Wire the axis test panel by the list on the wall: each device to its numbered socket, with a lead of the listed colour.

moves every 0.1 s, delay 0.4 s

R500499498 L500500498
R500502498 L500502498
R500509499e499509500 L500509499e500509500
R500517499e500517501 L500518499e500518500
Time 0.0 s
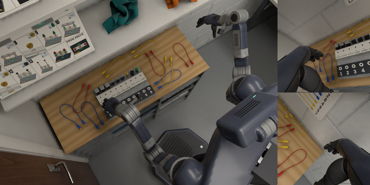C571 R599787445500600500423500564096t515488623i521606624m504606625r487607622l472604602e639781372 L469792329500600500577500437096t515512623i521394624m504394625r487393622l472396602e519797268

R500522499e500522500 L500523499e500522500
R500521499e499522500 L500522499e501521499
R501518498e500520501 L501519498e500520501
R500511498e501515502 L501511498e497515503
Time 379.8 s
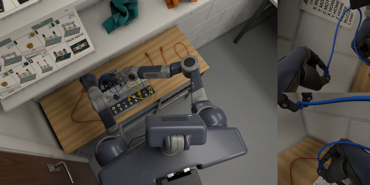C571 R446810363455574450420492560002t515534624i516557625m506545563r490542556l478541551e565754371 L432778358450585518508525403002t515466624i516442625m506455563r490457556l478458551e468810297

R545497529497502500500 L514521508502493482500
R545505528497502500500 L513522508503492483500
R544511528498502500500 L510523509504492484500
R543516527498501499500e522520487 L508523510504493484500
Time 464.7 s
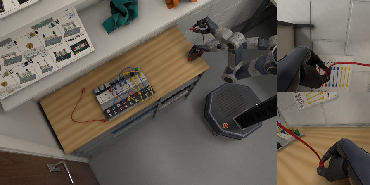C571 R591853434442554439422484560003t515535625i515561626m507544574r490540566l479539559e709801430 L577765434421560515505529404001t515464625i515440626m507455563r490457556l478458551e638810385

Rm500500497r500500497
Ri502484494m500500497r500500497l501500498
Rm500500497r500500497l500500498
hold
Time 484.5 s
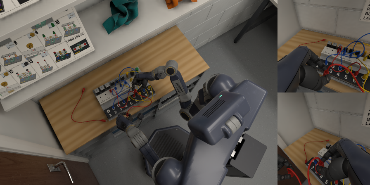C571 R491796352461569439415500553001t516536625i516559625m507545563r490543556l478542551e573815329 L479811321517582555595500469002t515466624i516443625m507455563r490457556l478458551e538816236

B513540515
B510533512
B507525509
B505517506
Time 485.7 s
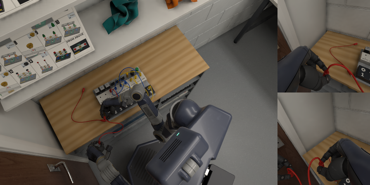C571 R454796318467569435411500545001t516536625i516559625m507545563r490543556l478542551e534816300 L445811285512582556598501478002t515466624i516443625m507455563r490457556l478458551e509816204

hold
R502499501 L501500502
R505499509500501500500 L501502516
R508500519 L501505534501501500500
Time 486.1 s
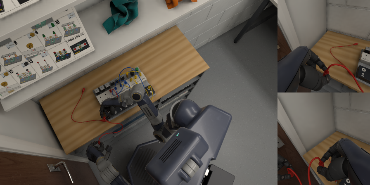C571 R454796317468569436411500545001t516536625i516559625m507545563r490543556l478542551e534815300 L445811284512582556598500478002t515466624i516443625m507455563r490457556l478458551e509816204

R511500527500503500500 L500507546502503499500
R513499531500506500500 L500509551502504499500
R514499532500508500500 L501509552502504499500
R514499531500509500500 L501508551503504499500
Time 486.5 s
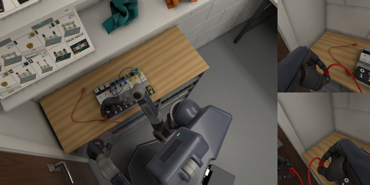C571 R455796320467569436411500545001t515536624i516559625m507545563r490543556l478542551e533815300 L445812289512582556598501478002t515466624i516443625m507455563r490457556l478458551e507816205

R514500530500509500500 L500508550504504499500
R514500530500510500500 L500509551504505499500
R514499531501510500500 L500509551503505499500
R514499531501510500500 L500510551503505498500
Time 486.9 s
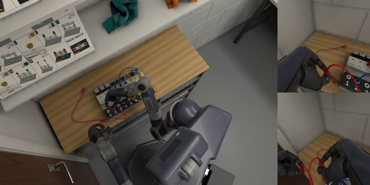C571 R460796334461569439416500554001t515536624i516559625m507545563r490543556l478542551e529815302 L445816312517580557596499473002t515466624i516443625m507455563r490457556l478458551e493817213

R514500531500510499500 L500510551503505498500
R513500530500510499500e486495508 L500510550504504499500
R513499530500510500500e486495509 L500511550504504499500
R513499530500509500500e487495511 L500514548503504498500
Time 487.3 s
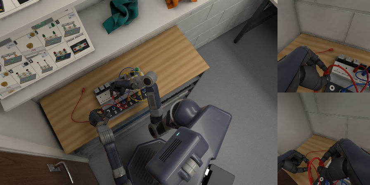C571 R466796348452569446424499565001t515536624i516559625m507545563r490543556l478542551e527814304 L445820334523577559594499465002t515466624i516443625m507455563r490457556l478458551e481814224

R514499530501508500500 L500520537502504498500
R513499529501507500500 L500528523502503499500
R512499526500505500500 L500530510
R509498522500503500500 L500526501502500500500
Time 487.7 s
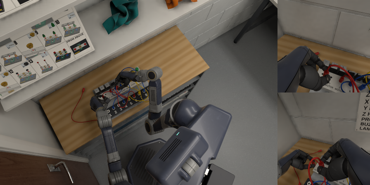C571 R471796362445569453435500576001t515536624i516559625m507545563r490543556l478542551e522812308 L445826357529574561591498459002t515466624i516443625m507455563r490457556l478458551e473808238

R506498513 L500515498
hold
hold
R500499498
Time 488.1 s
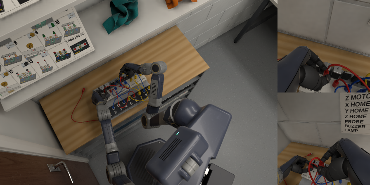C571 R476796375441569458442500581001t515536624i516559625m507545563r490543556l478542551e517810315 L445837367533572561589497455002t515466624i516443625m507455563r490457556l478458551e470803246

hold
L501500499
hold
R500499498
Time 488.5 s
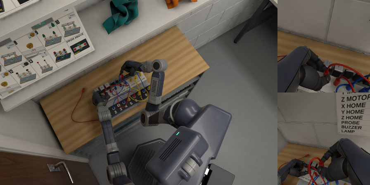C571 R477796377441569459443500582001t515536624i516559625m507545563r490543556l478542551e515808318 L445840366532572562590498456002t515466624i516443625m507455563r490457556l478458551e471803246

hold
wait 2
L499502498
L499504498500500501500
L500505498
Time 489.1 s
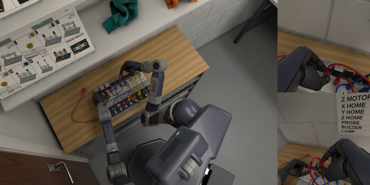C571 R477796377441570459443500582001t515536624i516559625m507545563r490543556l478542551e515808317 L445840366532572562590498456002t515466624i516443625m507455563r490457556l478458551e471803246

L501505499
L500506498
L500507497
Rt503516494
hold
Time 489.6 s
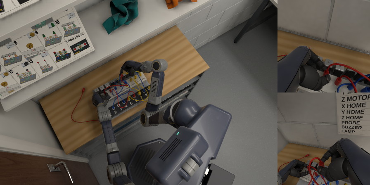C571 R477796377441570459443500582001t515536624i516559625m507545563r490543556l478542551e515809317 L444842366532572561590498456002t515466624i516443625m507455563r490457556l478458551e471803246

L501504498
hold
Lt501480493i504520492
L502507497t502476491i505524489
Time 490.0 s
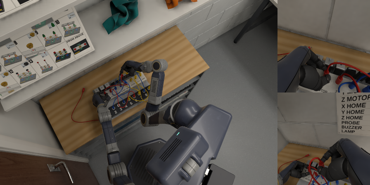C571 R477796377441570459443500582001t515536624i516559625m507545563r490543556l478542551e515808317 L444843366532572562590499456002t516466624i516443625m507455563r490457556l478458551e472803246

L502510496t502475490i505525488
L502513496t501475490
L502514496
hold
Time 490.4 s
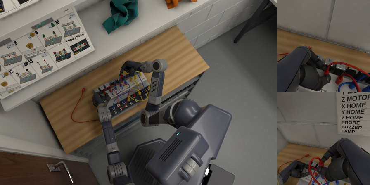C571 R477796377441570459443500582001t516536624i516559625m507545563r490543556l478542551e515808317 L444844366532572562590499456002t516466624i516443625m507455563r490457556l478458551e472803246

hold
L502509498
L502506499
L503505498
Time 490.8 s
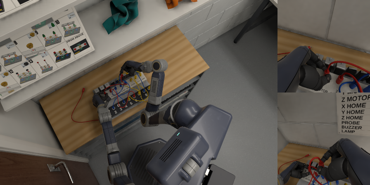C571 R477796377441570459443500582001t516536624i516559625m507545563r490543556l478542551e515808317 L444845366531571563590500456002t518466624i516444625m507455563r490457556l478458551e472803246

hold
Lt499475490
hold
L502505498
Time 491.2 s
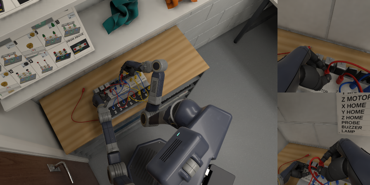C571 R477796377441570459443500582001t516536624i516559625m507545563r490543556l478542551e515809317 L444845366532571562590499456002t518466624i516444625m507455563r490457556l478458551e472803246

L502507497
L503509496
L503511495
L503512495
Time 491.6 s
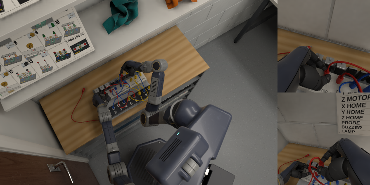C571 R477796377441570459443500582001t516536624i516559625m507545563r490543556l478542551e515808317 L444845366532572562590499456002t517466624i516444625m507455563r490457556l478458551e472803246

L503511496
hold
L502507498t498475490
L502503499
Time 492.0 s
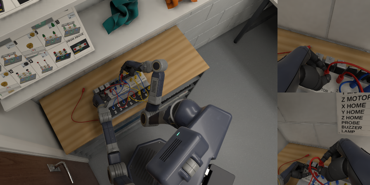C571 R477796377441570459443500582001t516536624i516559625m507545563r490543556l478542551e515808317 L444845366532571563590499456002t517466624i516444625m507455563r490457556l478458551e472803246

L502502499
hold
hold
Lt499481493i503519492
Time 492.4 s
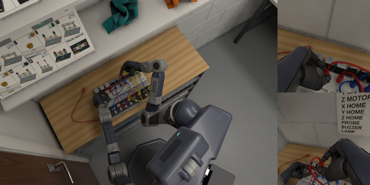C571 R477796377441570459443500582001t516536624i516559625m507545563r490543556l478542551e515808317 L444845366532571563590499456002t517466624i516444625m507455563r490457556l478458551e472803246

Rt501516494 Lt499493498i501507498
Lt500501500i500499500
Lt500502500i500498500
Lt500503500i500497500
Lt500504500i500497500
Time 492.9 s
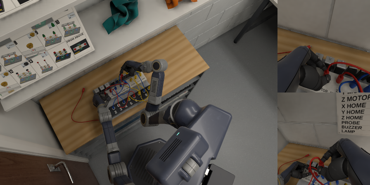C571 R477796377441570459443500582001t516536624i516559625m507545563r490543556l478542551e515808318 L444845366532572562590499456002t516467624i516444625m507455563r490457556l478458551e472803246

Lt499505500i499493499m500502503r500502504l500501504
Lt499502500i499494500m500502505r500501503l500501503
Li499496500m500501508r500502507l501502506
Lr500500504l500500503
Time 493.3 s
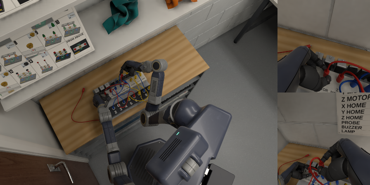C571 R477796377441570459443500582001t516536624i516559625m507545563r490543556l478542551e515809317 L444846366532572561590498456007t516469624i516441626m507455563r490457556l478458551e472803246

L500498498m500500504r500500504l500500503
L497491493499501500500m500500502r500500502l500500502
L493482486498502501500m500500502r500500502
L489472479496506501500m500500502
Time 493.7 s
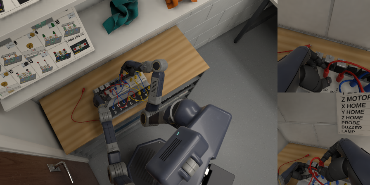C571 R477796377441570459443500582001t516536624i516559625m507545563r490543556l478542551e515808318 L445846366532572561590498456012t515472624i515434625m507457569r490459561l478460555e472803246

L487465475493510501500r500501501l501500501e479496488
L486462474490513502500m499499501r500501501
L486462475489515503500
L489464476489516503500r500500501l500501501
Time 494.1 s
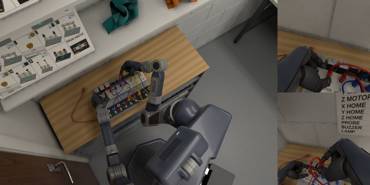C571 R477796377441569459443500582001t516536624i516559625m507545563r490543556l478542551e515808317 L443841362533574559589498454012t515472624i515434625m507457572r490459564l478460558e471804244

R499501497500501500500 L491464478489515504500m500500501
R494508487500504500500 L496464482489515504500
R488515477500509500500 L502463485489515504500
R487517474500514499500 L506462487489515505500
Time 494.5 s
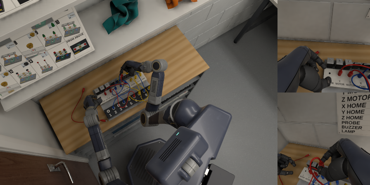C571 R477796377441570459443500582001t516536624i516559625m507545563r490543556l478542551e515808317 L437826351539582541578493438012t515472624i515434625m506456574r490460565l479460559e462802240

R489515476501517499500 L508462488490515506500
R490513479501518499500 L510464489491515507500
R491512481501518500500 L511464490491515507500
R491511482501518501500 L511464491491515507500
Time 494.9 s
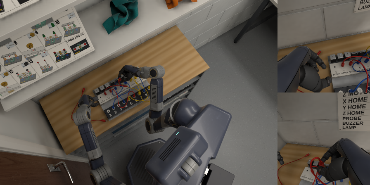C571 R473801371438570464450500587001t516536624i516559625m507545563r490543556l478542551e522812309 L436811343540590518564486424012t515472624i515434625m506457574r490460566l479461560e453794243

R490511482500518501500 L512463490491515507500
R490511482500518500500 L513462489491514507500e490468515
R491511482500518500500 L514460489492514508500e491466515
R491510483500518500500 L516457488493514509500
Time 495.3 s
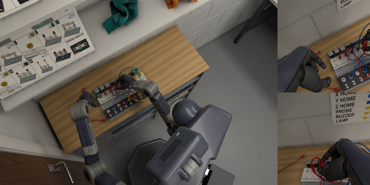C571 R468807363432571483475500597001t516536624i516559625m507545563r490543556l478542551e553816301 L440795338532595497547481414012t515472624i515434625m506457574r490460566l479461560e447783249

R492510484501519499500 L518454487493514508500
R492510484501519499500 L517455488495511506500e496464511
R491510484500518500500 L514461489497507504500e492464503
R490510484500518500500 L508477492498503502500e493475499
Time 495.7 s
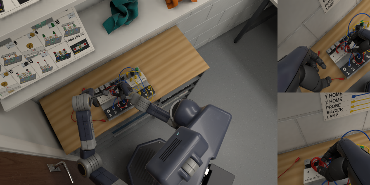C571 R464812356430571501501499600001t516536624i516559625m507545563r490543556l478542551e565815305 L445779333518596479530475408012t515472624i515434625m506457574r490460566l479461560e443770255

R491511484500518499500 L503492496
R491511483500518499500
R490511484500518499500
R490512484500518499500
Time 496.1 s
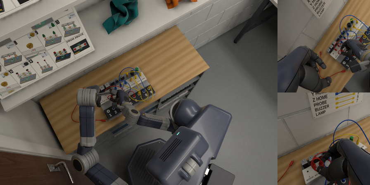C571 R460817351433572521528499596001t516536624i516559625m507545563r490543556l478542551e558816306 L451761328506596472520471406012t515472624i515434625m506457574r490460566l479461560e441755260

R490513483500518499500
R490514482499518499500
R490516484499518499500e467491481
R493521489500518500500
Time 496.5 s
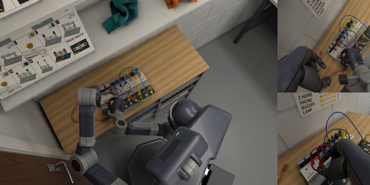C571 R456822345442572538553498585001t516536624i516559625m507545563r490543556l478542551e544817302 L451761328506595471520470407012t515472624i515434625m506457574r490460566l479461560e440752260

R497526493500517500500
R499527498499512500500
R500524499499506500500
R501515500
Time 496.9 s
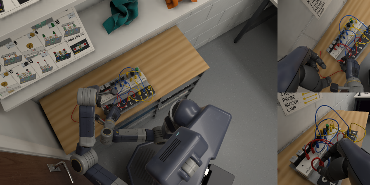C571 R452829338455573552574498567001t516536624i516559625m507545563r490543556l478542551e530814295 L451761328506595471520470407012t515472624i515434625m506457574r490460566l479461560e440752260

hold
hold
hold
hold
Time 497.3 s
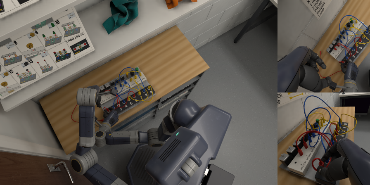C571 R451840337464573558584498555001t516536624i516559625m507545563r490543556l478542551e523812291 L451761328506595471520470407012t515472624i515434625m506457574r490460566l479461560e440752259

hold
R501499500
hold
R501499500
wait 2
R501490498496500497500
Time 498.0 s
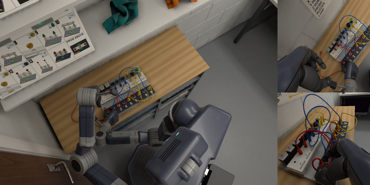C571 R451840338464573558584498555001t516536624i516559625m507545563r490543556l478542551e523812292 L451761328506595471520470407012t515472624i515434625m506457574r490460566l479461560e440752259

R501480497491500494500
R500476494488500493500
R500478492487500492500e480489489
R501480491486500491500e478486485
R501481489486501491500e477484483
R500482489487501491500e476480477
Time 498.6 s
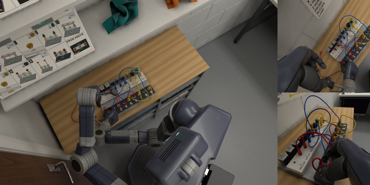C571 R451836337467578553583498555001t516536624i516559625m507545563r490543556l478542551e521811291 L451761328506595471520470407012t515472624i515434625m506457574r490460566l479461560e440752259

R500484488487500491500e476474470
R501485486486500491500e476469469
R501484485486500491500e476466471
R502484484487500492500e477463473
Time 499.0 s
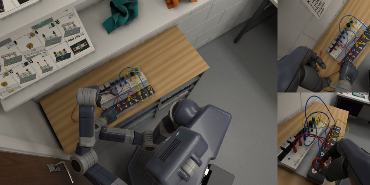C571 R452828333478591535583499555001t516536624i516559625m507545563r490543556l478542551e513806285 L451761328506595471520470407012t515472624i515434625m506457574r490460566l479461560e440752259

R502485484489500493500e481464477
R501490489494500496500e489477488
Re495492497
hold
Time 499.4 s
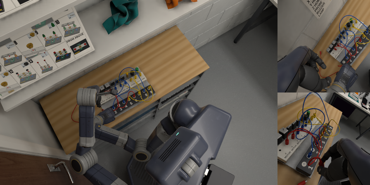C571 R452822326491598515583499555001t516536624i516559625m507545563r490543556l478542551e503793272 L451761327506595471520470407012t515472624i515434625m506457574r490460566l479461560e440752259

R501500500500500500500
R501501502
R499509513501503502500e494495503
R497517524503507505500e490490503
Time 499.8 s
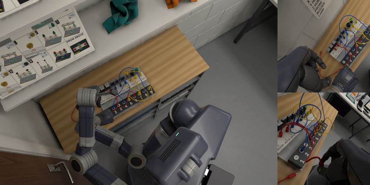C571 R453818321498600504583500556001t516536624i516559625m507545563r490543556l478542551e498783266 L451761327506595471520470407012t515472624i515434625m506457574r490460566l479461560e440752259

R495521529504508506500e488491507
R495522530504507506500e489498514
R496521530503507506500
R497521528504508506500
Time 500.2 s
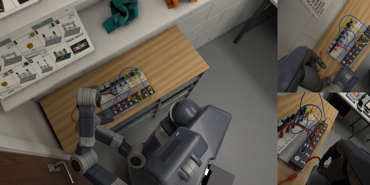C571 R452819324497600505584500554001t516536624i516559625m507545563r490543556l478542551e497783266 L451761327506595471520470407012t515472624i515434625m506457574r490460566l479461560e440752259

R499518517509508506500
R501514505514508505500
R503512499516509505500
R503512498516508505500
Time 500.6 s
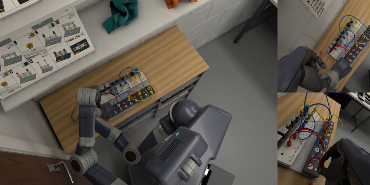C571 R449829337489599511590505544001t516536624i516559625m507545563r490543556l478542551e493781271 L451761328506595471520470407012t515472624i515434625m506457574r490460566l479461560e440752259

R502510496515505504500
R503508493514502502500
R503507493513500502500
R503507492513500502500
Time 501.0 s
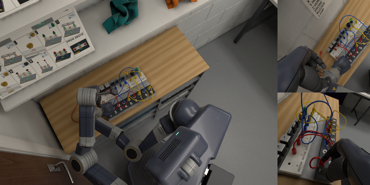C571 R449836342484594530594505533001t516536624i516559625m507545563r490543556l478542551e495786273 L451761328506595471520470407012t515472624i515434625m506457574r490460566l479461560e440752259

R504506490514500502500
R505504490513500501500
R503502493508500501500
hold
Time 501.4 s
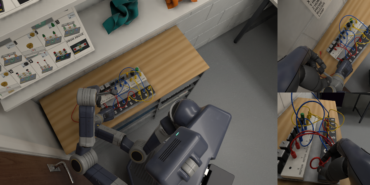C571 R450840341482585550595503530001t516536624i516559625m507545563r490543556l478542551e502792272 L451761328506595471520470407012t515472624i515434625m506457574r490460566l479461560e440752259

hold
hold
R501500499499500500500
hold
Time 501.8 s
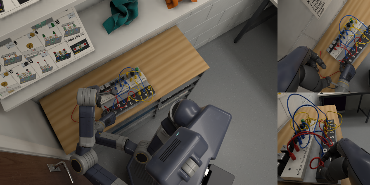C571 R451842338480574564595499530001t516536624i516559625m507545563r490543556l478542551e506795271 L451761327506595471520470407012t515472624i515434625m506457574r490460566l479461560e440752259

R501502499
R501504499
R502506500
R503507500e498499500
R502506499
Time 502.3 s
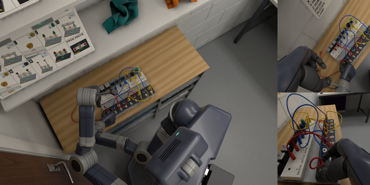C571 R451842338480575564595500530001t516536624i516559625m507545563r490543556l478542551e506795271 L451761327506595471520470407012t515472624i515434625m506457574r490460566l479461560e440752259

R501504499
hold
Rt498516494
R501503500t499519492i503481492
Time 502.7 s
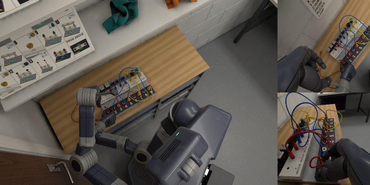C571 R451844338480574564595500530001t517536624i516559625m507545563r490543556l478542551e506795271 L451761327506595471520470407012t515472624i515434625m506457574r490460566l479461560e440752259

R501506500t500523490i504477490
R501509499t500524490i504476490
R502511499t499524490
R502513500
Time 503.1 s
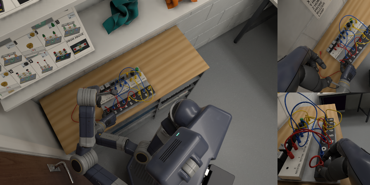C571 R451844338480574564595500530001t517536624i516559625m507545563r490543556l478542551e506795271 L451761327506595471520470407012t515472624i515434625m506457574r490460566l479461560e440752259

R502512500
R501506502499500499500
R500503502
R499500503
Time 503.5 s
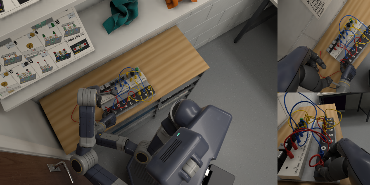C571 R451845337480574565595500530000t519537624i516559625m507545563r490543556l478542551e506795271 L451760327506596471520470407012t515472624i515434625m506457574r490460566l479461560e440752259

R499500503t497523490i505476489
R500500502
hold
hold
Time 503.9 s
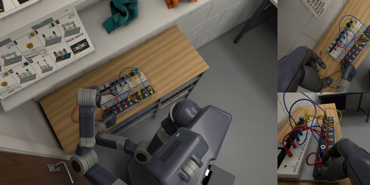C571 R451847337481574564595499530000t519537624i516558625m507545563r490543556l478542551e506795272 L451761327506596471520470407012t515472624i515434625m506457574r490460566l479461560e440752259

Rt498518493i503482492
Rt499506498i501494498
Rt500499500i500501500
Rt500498500i500502500
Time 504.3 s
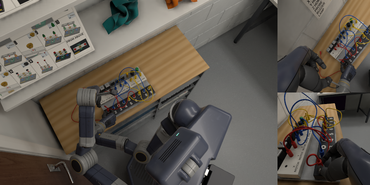C571 R451846337481575563595499530000t516537624i516558625m507545563r490543556l478542551e506795272 L451761327506596471520470407012t515472624i515434625m506457574r490460566l479461560e440752259

Rt500497500i499503500
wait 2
Ri500499500
R501498499i500499500
R501493500
